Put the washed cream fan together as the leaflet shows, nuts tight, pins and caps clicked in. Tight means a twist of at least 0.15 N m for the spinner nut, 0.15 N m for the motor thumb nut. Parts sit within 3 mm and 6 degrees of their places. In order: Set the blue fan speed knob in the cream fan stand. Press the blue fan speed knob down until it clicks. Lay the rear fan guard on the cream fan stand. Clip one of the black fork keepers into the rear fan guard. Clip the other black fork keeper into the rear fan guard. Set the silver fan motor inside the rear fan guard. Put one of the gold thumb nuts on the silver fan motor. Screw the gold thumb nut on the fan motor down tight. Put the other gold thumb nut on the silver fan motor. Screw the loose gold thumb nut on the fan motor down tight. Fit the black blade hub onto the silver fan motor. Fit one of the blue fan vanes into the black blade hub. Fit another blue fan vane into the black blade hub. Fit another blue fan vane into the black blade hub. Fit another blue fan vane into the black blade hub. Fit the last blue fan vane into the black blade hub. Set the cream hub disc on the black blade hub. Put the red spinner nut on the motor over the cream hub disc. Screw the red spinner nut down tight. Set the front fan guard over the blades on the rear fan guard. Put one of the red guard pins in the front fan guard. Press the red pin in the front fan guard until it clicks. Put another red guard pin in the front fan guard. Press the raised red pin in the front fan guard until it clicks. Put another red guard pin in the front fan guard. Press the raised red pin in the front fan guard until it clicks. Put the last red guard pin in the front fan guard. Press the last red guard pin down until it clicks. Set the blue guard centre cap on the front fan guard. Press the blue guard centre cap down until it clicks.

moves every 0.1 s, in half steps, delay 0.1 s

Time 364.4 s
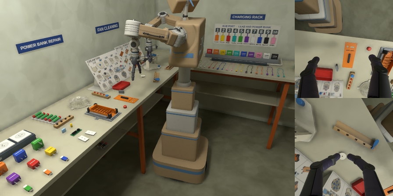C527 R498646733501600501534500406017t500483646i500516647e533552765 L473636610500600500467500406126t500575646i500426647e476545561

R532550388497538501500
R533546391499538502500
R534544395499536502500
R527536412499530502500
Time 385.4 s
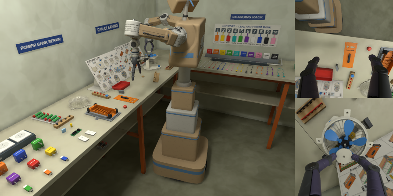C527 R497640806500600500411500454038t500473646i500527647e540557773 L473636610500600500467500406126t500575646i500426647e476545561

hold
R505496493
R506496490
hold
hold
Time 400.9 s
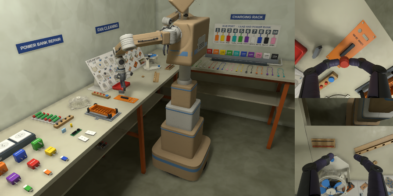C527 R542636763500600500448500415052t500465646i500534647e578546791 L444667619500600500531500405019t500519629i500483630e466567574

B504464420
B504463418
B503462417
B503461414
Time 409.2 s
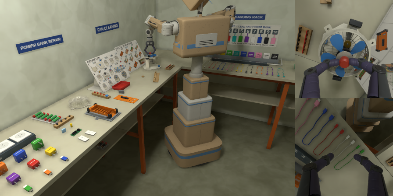C527 R650636792500600500404500473052t500465646i500534647e698546787 L500647799500600499401500513018t500518630i500483630e503557748

L506498500500620500500e510508507
L506498500500620500500e511510506
L507498499500622500500
L506498497500620500500e507504505
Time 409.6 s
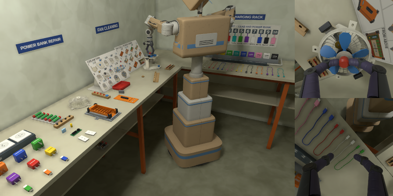C527 R650636792500600500404500473052t500465646i500534647e698546787 L499647800500600500444500583018t500518629i500483630e503558748

L506498497500620500500e510508505
L506498497500620500500e510512505
L504498496500618500500
L504498496500620500500e507506505
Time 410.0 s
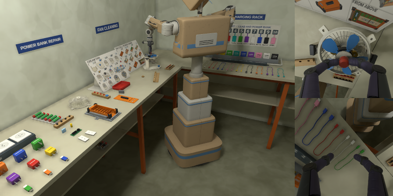C527 R650636792500600500404500473052t500465646i500534647e698546787 L500647800500600499525501597018t500518630i500483630e503558748

L504498496500622500500
L504498496500620500500e504506504
L505498493501622499500
L505498493500612497500e504502502
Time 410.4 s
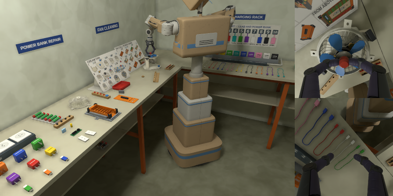C527 R650636792500600500404500473052t500465646i500534647e698545787 L500647800499600499589501545018t500518630i500483630e504557748

L505498493500572497500e507502502
L506498495500530497500
L505498493
hold
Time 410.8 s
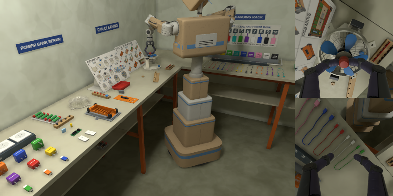C527 R650636792500600500404500473052t500465646i500534647e699546787 L500647800499600500600501504018t500518630i500483630e504557748

L505498493500500500500
hold
hold
hold
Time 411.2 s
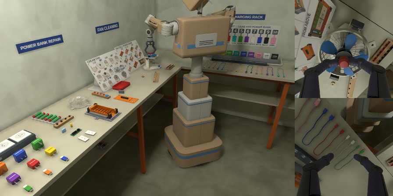C527 R650636792500600500404500473052t500465646i500534647e699546787 L500647800499600500600501504018t500518630i500483630e504556748

L502496496500500500500
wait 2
Li500528481
L502496496500500500500
hold
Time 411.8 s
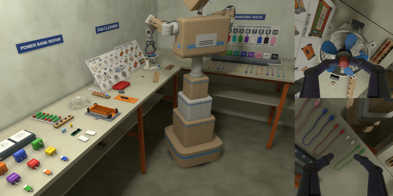C527 R650636792500600500404500473052t500465646i500534647e699546787 L500647800498600499600502504018t500517630i500483631e504557748

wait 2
Lt500486491i500521488
L503498494501500499500t500496498i500507498
L503498492502500496500t500501500i500499500
Lt500504500i500497500
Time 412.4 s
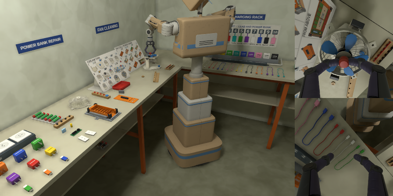C527 R650636792500600500404500473052t500465646i500534647e699546787 L500647800498600499600502504018t500518630i500483631e504557748

Lt500505500i500495500
Lt500507500i500494500
Lt500504500
Li500498500
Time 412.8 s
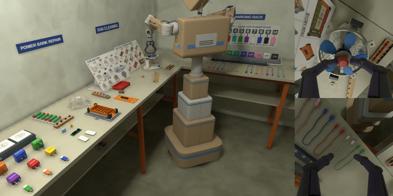C527 R650636792500600500404500473052t500465646i500534647e699546787 L500647800500600500600500504028t500523630i500478631e503556747

Lt500499500
hold
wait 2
L500496497500490500500
L500496497500450500500
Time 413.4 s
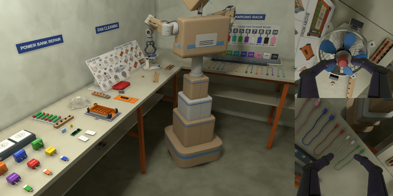C527 R650636792500600500404500473052t500465646i500534647e699546787 L500647800500600500600500504032t500524630i500476631e503556747

L502496496500408500500
L500498494500386500500
L499498496500384500500
L500498494499382499500
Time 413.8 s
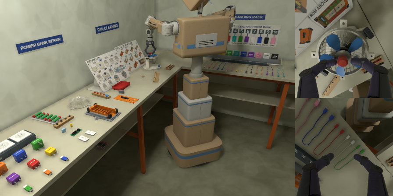C527 R650636792500600500404500473052t500465646i500534647e699546787 L500647800500600500584500555032t500524630i500476631e503559748

L500496494499382499500e512514508
L502498493500384500500e507506502
L500496494500382500500e503502503
L500496494500382500500e506504503
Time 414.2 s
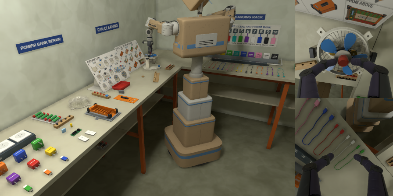C527 R650636792500600500404500473052t500465646i500534647e699546787 L500647800501600500515500599032t500524630i500476631e504562748

L500498494500382500500e508504503
L500496494500384500500e507502502
L500498494499382499500e508500503
L500498494499382499500
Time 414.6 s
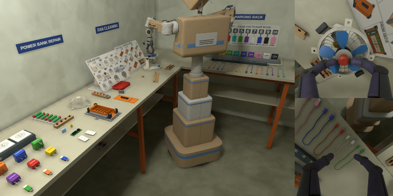C527 R650636792500600500404500473052t500465646i500534647e698545787 L500647800501600500436500577032t500524630i500476631e503561748

L502494493500382500500e506504503
L502496493500384500500e504502502
L500498494500384500500e507500502
L500500494499384499500e511502503
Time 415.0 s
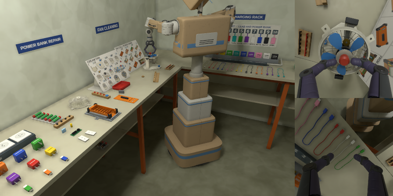C527 R650636792500600500404500473052t500465646i500534647e698545787 L500647800500600501400500502032t500524630i500476631e503561748

L500494494499382499500
L502496496500382500500e510502505
L502498493500382500500e506502503
L500496494500382500500e508500503
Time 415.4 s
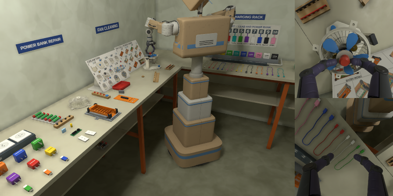C527 R650636792500600500404500473052t500465646i500534647e699546787 L500647800500600500431500427032t500524630i500476631e503562748

L500498494499382499500
L500500494499384499500e511504506
L500496494500382500500
L500496494500382500500e506500503
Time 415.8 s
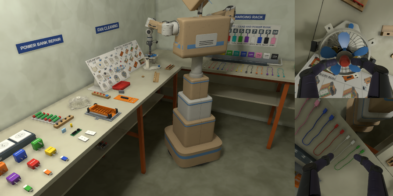C527 R650636792500600500404500473052t500465646i500534647e699546787 L500647800500600500508500400032t500524630i500476631e504562748

L502498493500394500500
L500498494500434500500
hold
hold
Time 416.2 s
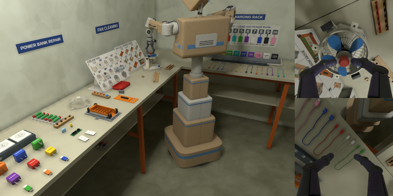C527 R650636792500600500404500473052t500465646i500534647e699546787 L500647800500600500571500429032t500524630i500476631e504562748

hold
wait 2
L500498492
hold
hold
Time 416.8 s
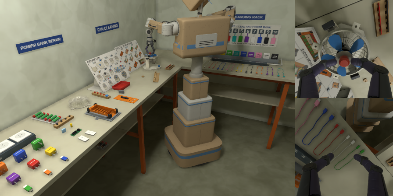C527 R650636792500600500404500473052t500465646i500534647e699546787 L500647800500600500572500430032t500524630i500476631e503562748

hold
L502498496
Lt500494500i500506500
Lt500499499i500502499
Lt500496498i500507497
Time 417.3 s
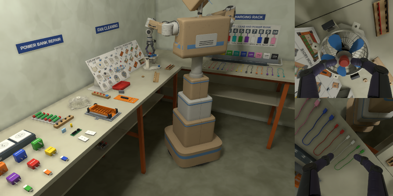C527 R650636792500600500404500473052t500465646i500534647e699546787 L500647800500600500572500430030t500523630i500477631e503563748

Lt500492500i500505500
hold
Lt500501500i500502500
Lt500500497i500510494
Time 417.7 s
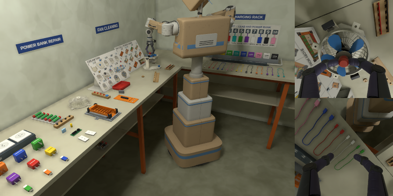C527 R650636792500600500404500473052t500465646i500534647e699546787 L500647800500600500572500430021t500517631i500480631e503563748

Lt500496494i500516490
Lt500492494
Lt500489495i500515493
hold
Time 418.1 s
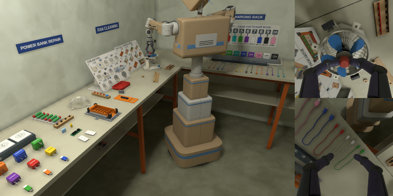C527 R650636792500600500404500473052t500465646i500534647e699546787 L500647800500600500571500430019t500520629i500483629e503563748

Lt500490496
L502496493501506501500
L500496494501546501500
L500496494500588500500
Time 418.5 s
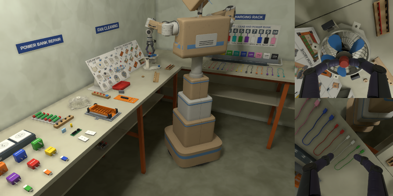C527 R650636792500600500404500473052t500465646i500534647e699546787 L500647800500600500571500430019t500518629i500483630e503562748

L500496494500612500500e510480502
L500496494500616500500
L502496493500618500500
L503496494500618500500e506496503
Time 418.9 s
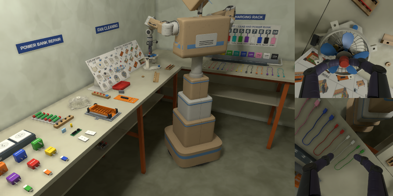C527 R650636792500600500404500473052t500465646i500534647e699546787 L500647800500600500508500400019t500518629i500483630e503559747

L500496494500614500500e507506505
L500496494500610500500
L499496496500584500500e505508506
L502496496500556500500
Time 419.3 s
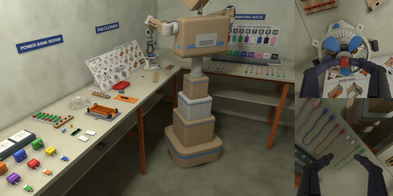C527 R650636792500600500404500473052t500465646i500534647e699546787 L500647800500600500431500427019t500518630i500483630e503557747

L500498494500478500500e506500503
hold
L500496494
hold
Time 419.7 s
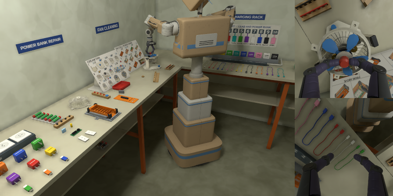C527 R650636792500600500404500473052t500465646i500534647e699546787 L500647800500600500428500430019t500518630i500483630e502557747

hold
L502496496500544500500e508510506
L502496496500590500500
L500496494500610500500e507506505
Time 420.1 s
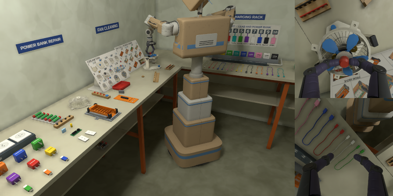C527 R650636792500600500404500473052t500465646i500534647e699546787 L500647800500600500421500438019t500519630i500483630e503557747

L500496494501614501500e508508503
L500496494501614501500
L502496496500612500500e510508507
L502496496499614501500
